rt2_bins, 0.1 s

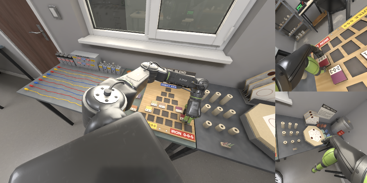R 448 -146 478, 0 0 -100, 100 0 0, 96, tips 15 -12 123, 21 106 124, 4 106 125, -13 107 122, -28 104 102. L 446 176 37, -1 -1 -100, 70 72 -2, 37, tips 15 -21 124, 24 -72 125, 6 -73 125, -10 -43 56, -22 -41 51. Base. Head 63 49. Camera 59 70 595, 30 59 -75, 89 -46 0

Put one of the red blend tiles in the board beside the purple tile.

0 128 128 128 128 128 128 0 128 128 128 128 128 128 128 128 128 128 128 128 128 128 128 128 128 127 128 128 128 196 128 128 128 128 128 128 128 128 128 128 128 128 128 128 128 128 128 128 128 128
